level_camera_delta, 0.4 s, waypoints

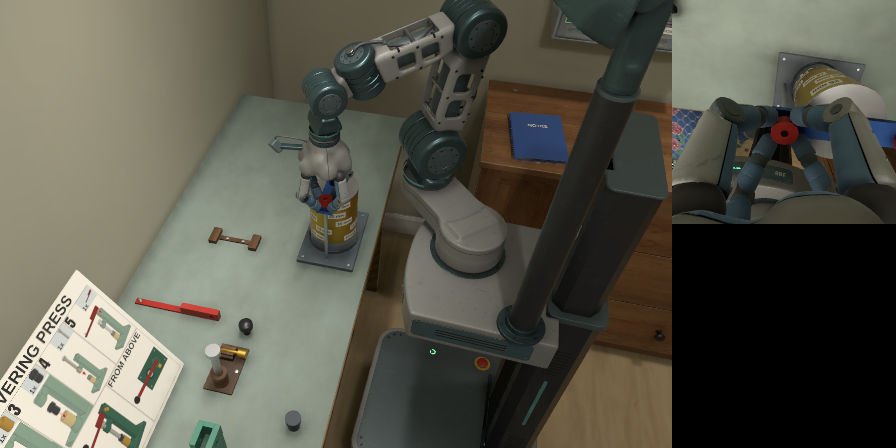R -19 873 894, 0 100 0, 78 1 63, 28, tips 0 -22 157, 23 0 158, 0 24 158, -24 0 157. Base. Camera 1878, 0 73 69, 100 0 0

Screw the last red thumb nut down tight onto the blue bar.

R500499500500400500511t500493500i507500500m500504500r494500500 B500500500
